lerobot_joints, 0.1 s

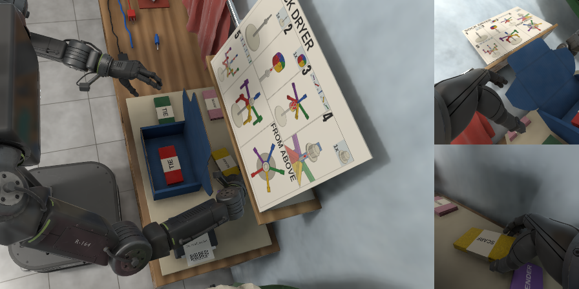R joints 38 20 -38 58 74 -43 -6, 619 -98 48, -10 53 -84, 96 27 6, 56, tips 13 1 104, 20 70 105, 5 68 105, -8 34 56, -18 33 50. L joints -35 32 -9 144 -6 -20 31, 371 139 206, 63 -33 -70, -68 19 -71, 81, tips 12 7 104, 20 -86 105, 5 -86 105, -8 -34 55, -18 -32 50. Torso joints 746. Base. Camera 305 -408 1056, 25 37 -90, 96 -20 18
{"right_j1.pos": 37.7, "right_j2.pos": 20.3, "right_j3.pos": -38.3, "right_j4.pos": 57.6, "right_j5.pos": 74.0, "right_j6.pos": -42.7, "right_j7.pos": -6.2, "right_grip.pos": 69, "right_thumb_x.pos": 12.9, "right_thumb_y.pos": 0.7, "right_thumb_z.pos": 104.3, "right_index_x.pos": 19.7, "right_index_y.pos": 70.3, "right_index_z.pos": 105.1, "right_middle_x.pos": 5.4, "right_middle_y.pos": 68.3, "right_middle_z.pos": 105.2, "right_ring_x.pos": -8.3, "right_ring_y.pos": 33.5, "right_ring_z.pos": 55.5, "right_little_x.pos": -18.1, "right_little_y.pos": 32.8, "right_little_z.pos": 50.1, "left_j1.pos": -35.2, "left_j2.pos": 31.6, "left_j3.pos": -9.3, "left_j4.pos": 143.8, "left_j5.pos": -5.6, "left_j6.pos": -20.2, "left_j7.pos": 30.8, "left_grip.pos": 100, "left_thumb_x.pos": 12.3, "left_thumb_y.pos": 7.2, "left_thumb_z.pos": 103.9, "left_index_x.pos": 19.5, "left_index_y.pos": -85.7, "left_index_z.pos": 105.0, "left_middle_x.pos": 5.3, "left_middle_y.pos": -86.2, "left_middle_z.pos": 104.9, "left_ring_x.pos": -8.1, "left_ring_y.pos": -34.0, "left_ring_z.pos": 55.1, "left_little_x.pos": -17.6, "left_little_y.pos": -32.5, "left_little_z.pos": 50.3, "t1.pos": 746.0, "forward.pos": 0.0, "left.pos": 0.0, "turn_left.pos": 0.0}

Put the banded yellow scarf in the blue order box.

{"right_j1.pos": 35.1, "right_j2.pos": 27.6, "right_j3.pos": -37.6, "right_j4.pos": 68.0, "right_j5.pos": 65.0, "right_j6.pos": -43.5, "right_j7.pos": 12.5, "right_grip.pos": 42, "right_thumb_x.pos": 13.9, "right_thumb_y.pos": 18.3, "right_thumb_z.pos": 104.3, "right_index_x.pos": 19.8, "right_index_y.pos": 63.2, "right_index_z.pos": 105.1, "right_middle_x.pos": 5.4, "right_middle_y.pos": 62.3, "right_middle_z.pos": 104.3, "right_ring_x.pos": -8.3, "right_ring_y.pos": 33.5, "right_ring_z.pos": 52.5, "right_little_x.pos": -17.0, "right_little_y.pos": 32.8, "right_little_z.pos": 48.1, "left_j1.pos": -35.2, "left_j2.pos": 31.6, "left_j3.pos": -9.3, "left_j4.pos": 143.8, "left_j5.pos": -5.7, "left_j6.pos": -20.2, "left_j7.pos": 30.8, "left_grip.pos": 100, "left_thumb_x.pos": 12.3, "left_thumb_y.pos": 7.8, "left_thumb_z.pos": 104.1, "left_index_x.pos": 19.4, "left_index_y.pos": -84.9, "left_index_z.pos": 105.7, "left_middle_x.pos": 5.4, "left_middle_y.pos": -86.2, "left_middle_z.pos": 104.9, "left_ring_x.pos": -8.2, "left_ring_y.pos": -34.0, "left_ring_z.pos": 54.7, "left_little_x.pos": -17.8, "left_little_y.pos": -32.9, "left_little_z.pos": 49.9, "t1.pos": 746.1, "forward.pos": 0.0, "left.pos": -0.1, "turn_left.pos": 0.0}
